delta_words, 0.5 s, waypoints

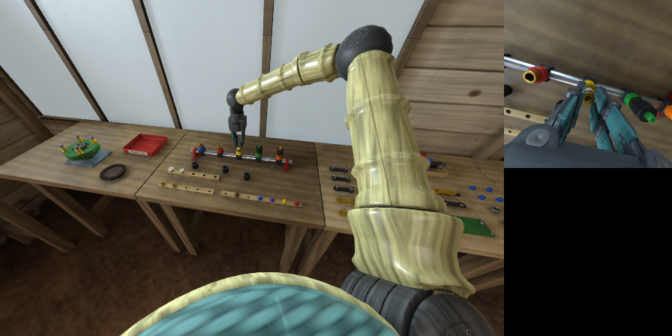R -69 538 766, 0 100 0, 98 0 -18, 19. Head -22 43. Camera 666, 0 69 73, 100 0 0

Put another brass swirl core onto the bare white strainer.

R down 7 close 5
